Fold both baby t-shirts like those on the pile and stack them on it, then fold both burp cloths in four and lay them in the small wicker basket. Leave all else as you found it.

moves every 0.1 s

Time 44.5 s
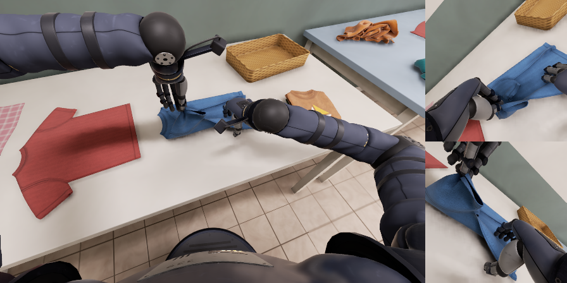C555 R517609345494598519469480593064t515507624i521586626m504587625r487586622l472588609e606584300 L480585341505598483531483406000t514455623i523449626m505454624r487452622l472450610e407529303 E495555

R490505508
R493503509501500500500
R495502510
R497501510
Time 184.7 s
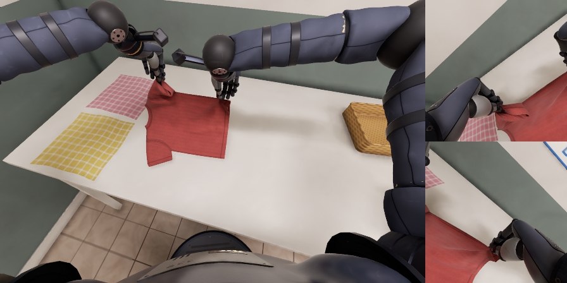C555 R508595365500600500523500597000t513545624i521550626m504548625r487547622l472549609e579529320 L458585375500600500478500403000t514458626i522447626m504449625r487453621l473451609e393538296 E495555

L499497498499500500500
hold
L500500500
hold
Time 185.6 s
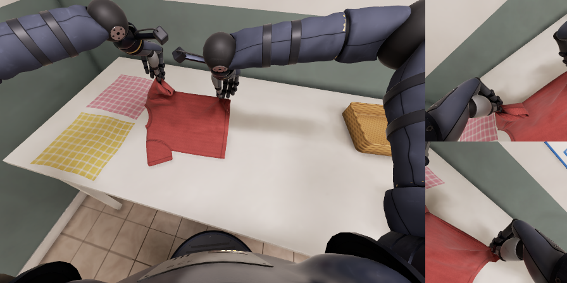C555 R508595366500600500522500598000t513545624i521550626m504548625r487547622l472549609e579529320 L458585376500600499479500402000t514458626i522447626m504449625r487453621l473451609e394538296 E495555

R502506507499498501500 L501506505499498501500
R502507507499498501500 L501506506499498501500
R502508508500498500500 L501506507499498500500
R501508509500498500500 L501507508500498500500
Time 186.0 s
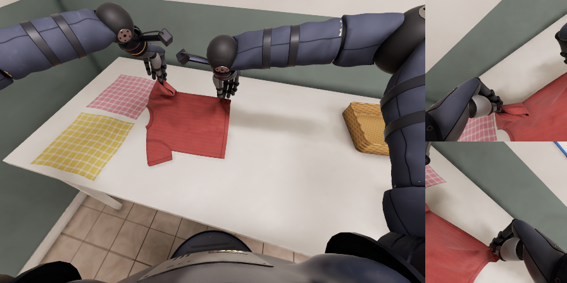C555 R509598369500600499518501598000t513545624i521550626m504548625r487547622l472549609e580532320 L458588379500600498482498402000t514458626i522447626m504449625r487453621l473451609e396539298 E495555

R502509510499498500500 L501508508500498500500
R502511511499498500500 L502509508499498500500
R503512511499498500500 L502510509499498500500
R502512511 L502511510
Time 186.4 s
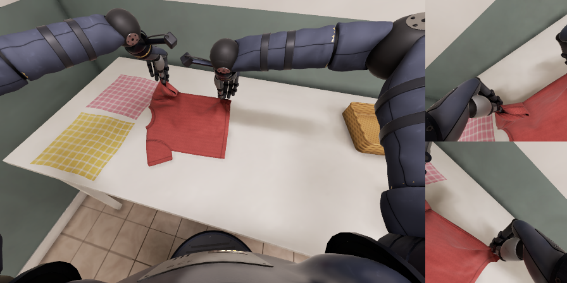C555 R510603374500600497516503599000t513545624i521550626m504548625r487547622l472549609e579535321 L459592383500600497484497401000t514458626i522447626m504449625r487453621l473451609e399541301 E495555

R502513511 L502512510500499500500
R502515512 L501514511
R503517513500499501500 L501516512e510505507
R503520514 L502518513
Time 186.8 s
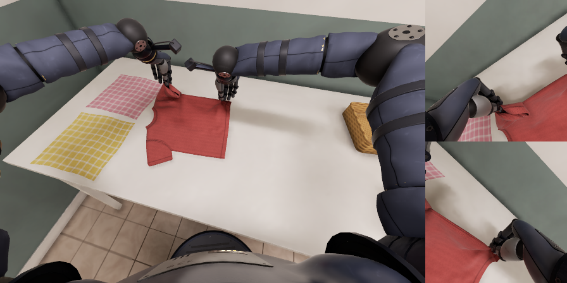C555 R511610380499600496515504599000t513545624i521550626m504548625r487547622l472548609e578539322 L459599388499600496485496401000t514458626i522447626m504449625r487453621l473451609e403543304 E495555

R504522514 L503519514
R503522513 L503519514
R502521512 L502519513
R502517509 L501517510
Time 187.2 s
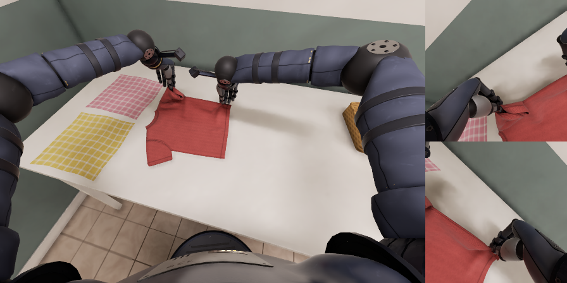C555 R512620385499600496514504599000t513545624i521550626m504548625r487547622l472549609e576545323 L461608394500600496485496401000t514458626i522447626m504449625r487453621l473451609e409548307 E495555

R502513506 L501514506
R500507500503500499500 L499509499503499500500
R499504494505500499500 L499507491505500500500
R498502489508500499500 L497506485507500499500
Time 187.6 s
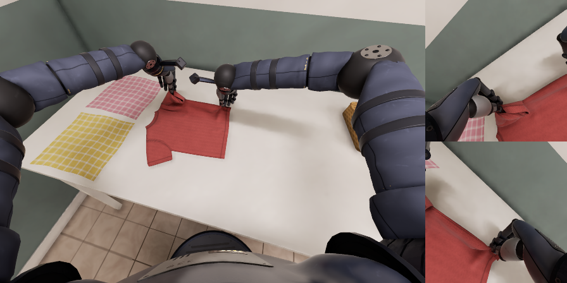C555 R512623385500600501515499599000t513545624i521550626m504548625r487547622l472549609e575547323 L460612393500600502485501401000t514458626i522447626m504449625r487453621l473451609e407551306 E495555

R498502487509500499500 L496506482509500498500
R498502487508501499500 L497506481509500498500e478500487
R499504488507501499500e499499500 L498507480507500499500e482501487
R499504488507500499500 L498508480506500499500
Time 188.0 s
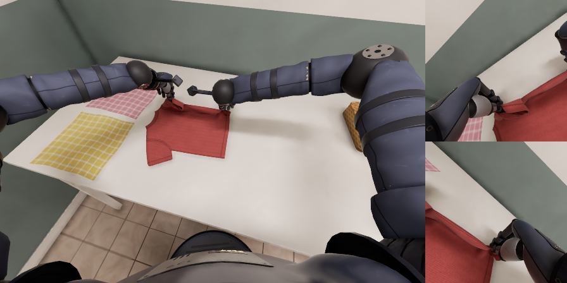C555 R511624380502599514515486598000t513545624i521550626m504548625r487547622l472548609e576548323 L459615385502599514485514402000t514458626i522447626m504449625r487453621l473451609e398552300 E495555

R498504488507500499500 L497509479506500499500
R498506488506500499500 L496510479506500499500
R498505489505500499500 L497509481505500499500
R498505490505500499500 L498509484505500499500
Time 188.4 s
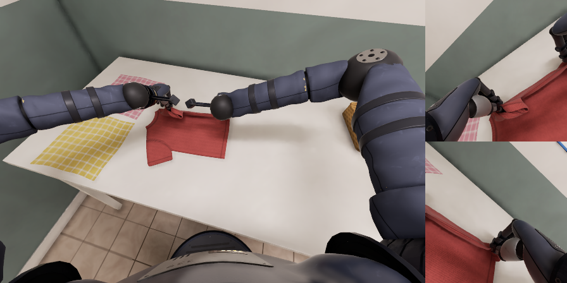C555 R511626375503597523515477596000t513545624i521550626m504548625r487547622l472548609e576549323 L458619376503597523486523404000t514458626i522447626m504449625r487453621l473451609e391557295 E495555

R499505492505500499500 L499509487505500499500
R499505493504500499500 L498510488504500500500
R499504494503500500500 L498509489503500500500
R499504494503500500500 L498509491503500499500
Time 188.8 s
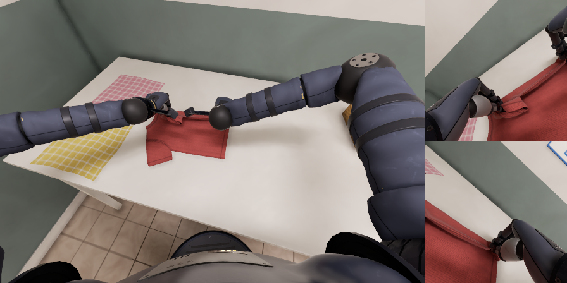C555 R510628373504596529514471595000t513545624i521550626m504548625r487547622l472548609e575551323 L457623372504596529486529405000t514458626i522447626m504449625r487453621l473451609e387562290 E495555

R500504495503500499500 L499508493503500499500
R499504496503500499500 L500507493503500500500
R499504496503500500500 L499507494502500500500
R500504496502500500500 L499506496502500499500
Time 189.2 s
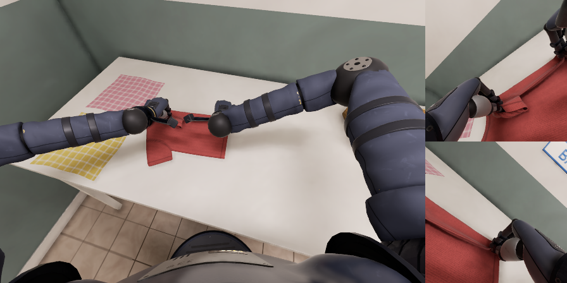C555 R510630371505594533514467593000t513545624i521550626m504548625r487547622l472548609e574553324 L457626369505594533486533407000t514458626i522447626m504449625r487453621l473451609e386566288 E495555

R500502498 L500505496
R500501499501500500500 L500503498501500500500
hold
hold
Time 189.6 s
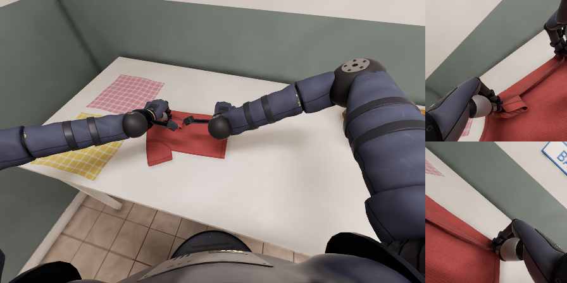C555 R510631371505594534514466593000t513545624i521550626m504548625r487547622l472548609e573554324 L457627368505594534486534407000t514458626i522447626m504449625r487453621l473451609e385568287 E495555

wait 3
R500501498 L500502498
R499503497 L500505497e500499500
R499504495 L500508497
R499505495 L500508497
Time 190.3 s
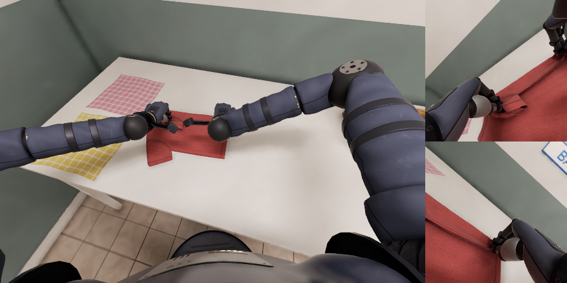C555 R509632369505594534514466593000t513545624i521550626m504548625r487547622l472548609e573554324 L457629368505594534486534407000t514458626i522447626m504449625r487453621l473451609e385568287 E495555

R500505495 L500507496
R500504496 L499505497
R500502497
hold
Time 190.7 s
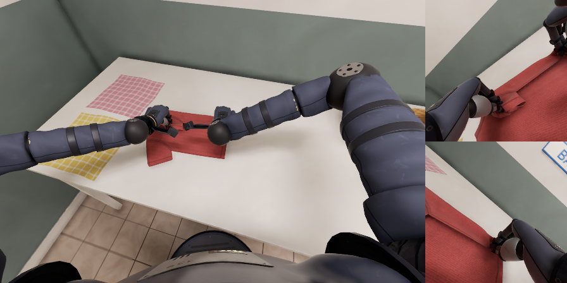C555 R509634368505594534514466593000t513545624i521550626m504548625r487547622l472548609e573556324 L456632366505594534486534407000t514458626i522447626m504449625r487453621l473451609e385570286 E495555

L500500500
hold
Rl500501500 Lm501510495
R500499500498500500500t505519490i499491496m501499498r500506501l499505500 L500499500498500500500t504473488i498514494m501503497r500495501l498495501
R500498500497500500500t503497498i500505499m500510500r500513501l498514501 L500499500497500501500t501499497i499496499m501491499r500489501l498485501
R500498500497500501500t503483501i500515501m500521503r500521500l499520501 L501498500497500501500t501515499i499487499m501487499r499482501l499480500
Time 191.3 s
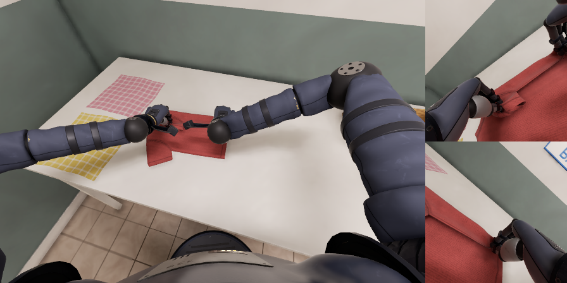C555 R509633367505595532514468594000t513547622i521553626m504552625r487553622l471554610e573555324 L456632366505595532486532406000t514457625i522446627m504446625r487448622l471445610e385569287 E495555

R500499499496500501500t502476502i500517499m500516500l501515500 L501498499496500500500t501518499i499484499m500487500r500487500l501483499
R500499499496500501500t501480502i500515500m500511500 L500499499496500501500t501519500i499485499m500488501r501492499
R500498500496500500500t500491501i500506500r500504499l501505499 L500499500496500501500t500509500i500494500m500494501r501493499
R500498500496500500500t500498500 L500498500496500500500t500503500i500499500
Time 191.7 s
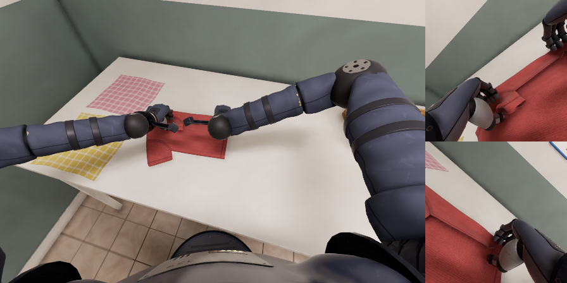C555 R509633367504596526514474595031t515523624i521570626m504569625r487569622l472570610e574554324 L456631366504597526486526405032t515476624i521429625m504431625r488434621l472429609e386566288 E495555

R500498500496500501500t500501500i500499500r500501500 L499498500496500500500
R500498500497500501500 L499499500496500501500t500499500i500501500
R500499499497500500500 L500498500497500501500
R500499499496500500500 L500498499497500501500
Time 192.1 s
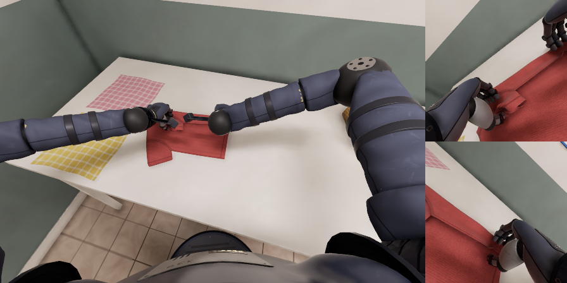C555 R509632367503598521515479597030t515524624i521569626m504569625r487570622l472572609e575553323 L456631366503598521486521403031t515476624i521430625m504430625r487430621l472428609e386564289 E495555

R500499500496500501500 L500499499496500500500
R500499500
hold
hold
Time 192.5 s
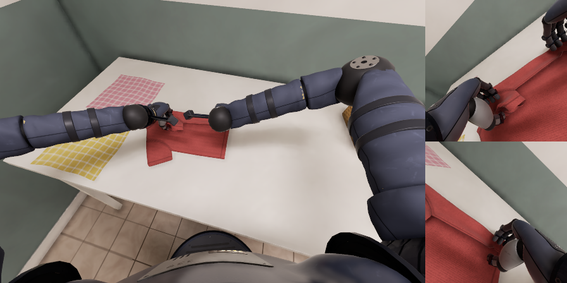C555 R509632367502598517515483597030t515524624i521569626m504569625r487570622l472572609e575552323 L456630365503598517486517403031t515476624i521430625m504430625r487430621l472428609e387563290 E495555

R500497499t500496500i500504500m500504500r500503500l500503500 L500496500499500501500t500501500i500499500m500499500r500499500l500498500
R500494498499500500500t500488500i500512500m500512500r500512500l501509500 L500493500
R500491498t500488500i500513500m500512500l500512500 L501490498498500500500
R500489497498500500500r500509500 L500488497497500500500e499489501
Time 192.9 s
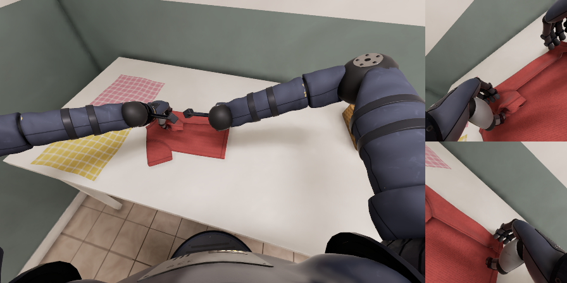C555 R509630366502599516515483598049t515515625i521579626m504579626r487580622l473581610e576551323 L456628365502599515486515402032t515477624i521430625m504429625r487429621l472427609e387561290 E495555

R499489495i500503500 L499488496497500500500e499487501
R499490494499500500500 L499489494497500501500
R499491492499500500500 L499491492497500501500
R499492490 L498493490
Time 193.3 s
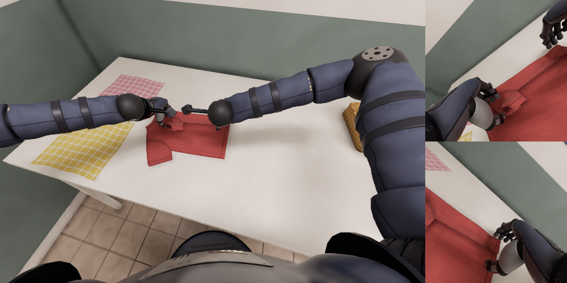C555 R509625363502599514515485598056t515512624i521582626m504582626r487583622l472585609e577548323 L456623362501599511485511402033t515477624i521430625m504429625r487429621l472427609e386556290 E495555

R498494486 L496495485498500500500
R498496483 L495497478497500500500
R498497479 L493498472
R497497476 L492498468498500500500
